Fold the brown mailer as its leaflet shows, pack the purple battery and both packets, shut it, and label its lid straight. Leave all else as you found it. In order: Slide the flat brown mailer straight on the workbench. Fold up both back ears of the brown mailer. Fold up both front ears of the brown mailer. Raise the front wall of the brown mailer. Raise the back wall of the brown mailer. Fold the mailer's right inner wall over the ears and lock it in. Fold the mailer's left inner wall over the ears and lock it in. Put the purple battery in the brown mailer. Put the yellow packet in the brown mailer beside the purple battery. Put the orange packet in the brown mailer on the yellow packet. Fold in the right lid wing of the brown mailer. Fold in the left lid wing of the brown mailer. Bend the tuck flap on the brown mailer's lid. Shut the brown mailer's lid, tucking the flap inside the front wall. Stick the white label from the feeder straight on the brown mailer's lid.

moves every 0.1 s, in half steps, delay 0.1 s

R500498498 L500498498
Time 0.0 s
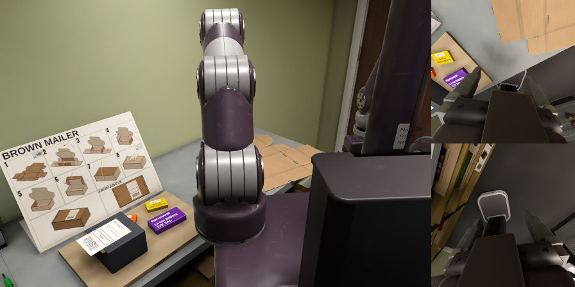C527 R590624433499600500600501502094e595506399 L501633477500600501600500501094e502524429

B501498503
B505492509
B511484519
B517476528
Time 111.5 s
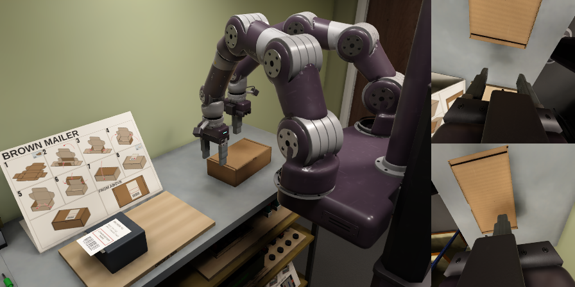C527 R511633529500600501426500567000e557534497 L490637488500600501574501433065e513529446

B500568500
B500571500
B499571500
B499570500
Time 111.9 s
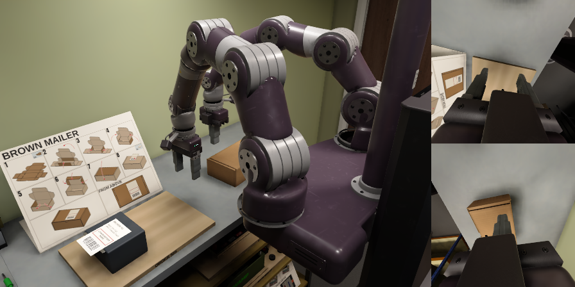C527 R489633509500600501426500567000e535535477 L468637467500600501574500433065e491529425

R502498498 B499567501
B500563501
B500558500
B500553500
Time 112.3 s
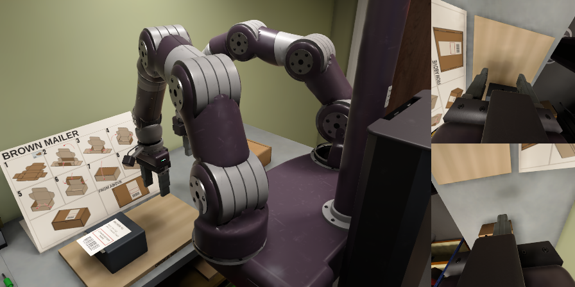C527 R469633489501600501426500567000e515535458 L447637448500600501575501433065e471529406

B499546500
B499538500
B500529500
B500520500
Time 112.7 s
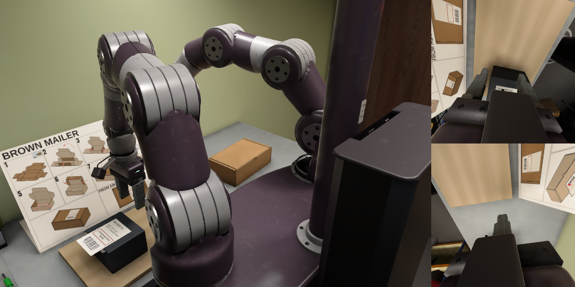C527 R456633477501600501426500567000e503535446 L435637436500600501575501433065e459529394

B500510500
hold
hold
hold
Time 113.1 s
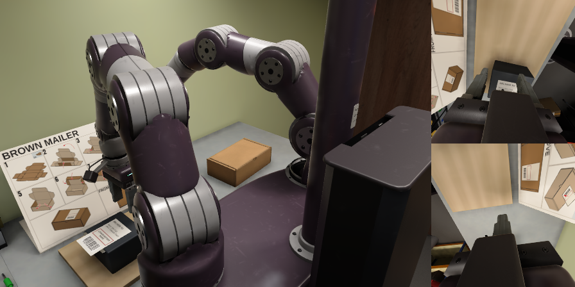C527 R455633477500600501426500567000e501535445 L434637435500600501575501433065e457529393

hold
hold
hold
hold
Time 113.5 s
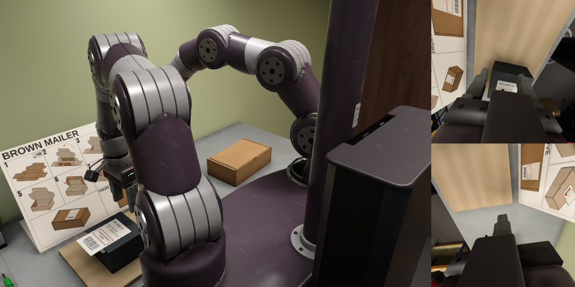C527 R455633476500600501426500567000e501535445 L434637434500600501575501433065e457529393

hold
L490494495517512512460
L479492490534522524460
L475490485539526530460
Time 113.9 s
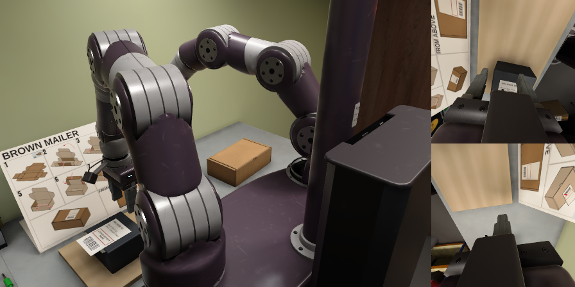C527 R455633477500600501426500567000e501535445 L431637434492599513568515429036e458526388

L477490486535526532488
L479490488529522529500
L483492492524516525500
L485494492520514522500
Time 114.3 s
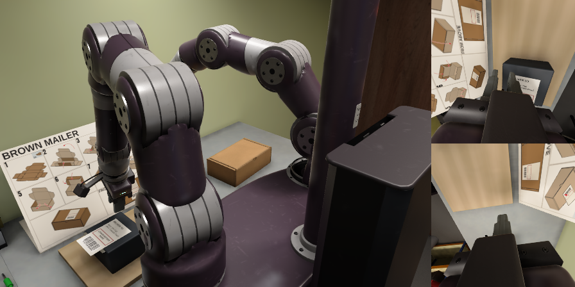C527 R455633476500600501426500567000e501535445 L427635432477590537550544425024e460524380

L479494490519514528500
L472490483522516536500
L468488481526518545500
L468486483525516549500
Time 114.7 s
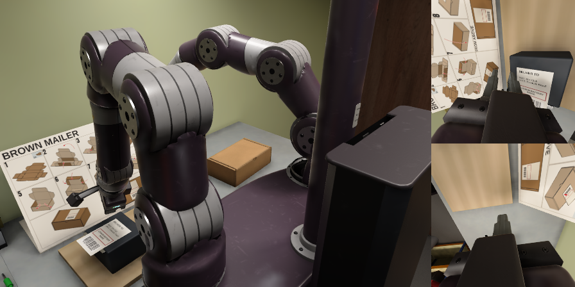C527 R455633476500600501426500567000e501535445 L421633429461575554527565429024e460527376

L468488481527516547500
L470488477532520541500
L475488473531524529500
Re500500500 L479488470523526514500e461536450
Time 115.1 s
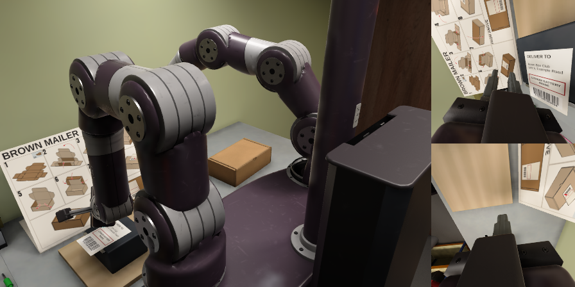C527 R455633476500600501426500567000e501535445 L415631424452548573496582443024e454536371

L481490468516528506500
L481488466514528503500
L485490466514528501500
L494494463514530501500
